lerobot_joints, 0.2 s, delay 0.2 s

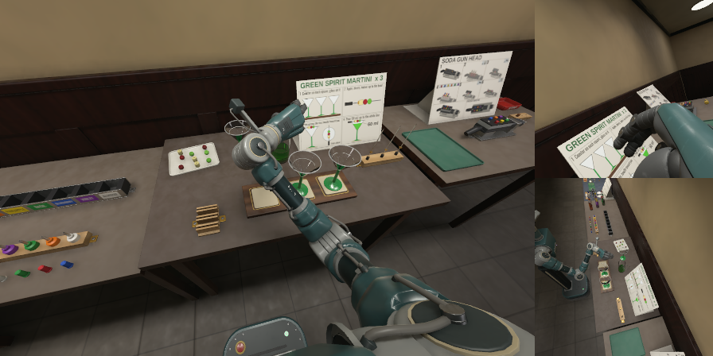R joints 35 12 -31 110 -56 -93 102, 627 -192 1110, 89 -26 -38, -6 -88 47, 33, tips 15 23 125, 24 71 126, 7 70 126, -10 41 67, -21 39 60. Torso joints 696. Base. Head -13 49. Camera 129 -20 1414, 63 -14 -76, -22 -98 0
{"j1.pos": 34.6, "j2.pos": 11.7, "j3.pos": -30.7, "j4.pos": 109.6, "j5.pos": -56.3, "j6.pos": -93.1, "j7.pos": 102.5, "grip.pos": 34, "thumb_x.pos": 15.3, "thumb_y.pos": 22.9, "thumb_z.pos": 124.7, "index_x.pos": 24.2, "index_y.pos": 70.5, "index_z.pos": 125.8, "middle_x.pos": 6.8, "middle_y.pos": 70.5, "middle_z.pos": 125.5, "ring_x.pos": -9.7, "ring_y.pos": 40.5, "ring_z.pos": 66.5, "little_x.pos": -20.9, "little_y.pos": 38.7, "little_z.pos": 59.7, "t1.pos": 696.1, "forward.pos": 0.0, "left.pos": 0.0, "turn_left.pos": 0.0, "pan.pos": -12.7, "tilt.pos": 49.3}

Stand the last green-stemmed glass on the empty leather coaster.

{"j1.pos": 34.7, "j2.pos": 8.2, "j3.pos": -38.2, "j4.pos": 99.8, "j5.pos": -52.0, "j6.pos": -88.8, "j7.pos": 125.5, "grip.pos": 34, "thumb_x.pos": 15.4, "thumb_y.pos": 22.7, "thumb_z.pos": 124.7, "index_x.pos": 24.2, "index_y.pos": 70.6, "index_z.pos": 125.8, "middle_x.pos": 6.7, "middle_y.pos": 70.5, "middle_z.pos": 125.5, "ring_x.pos": -9.7, "ring_y.pos": 40.6, "ring_z.pos": 66.5, "little_x.pos": -20.7, "little_y.pos": 38.6, "little_z.pos": 59.8, "t1.pos": 696.1, "forward.pos": 0.2, "left.pos": -0.1, "turn_left.pos": 0.0, "pan.pos": -12.8, "tilt.pos": 49.3}
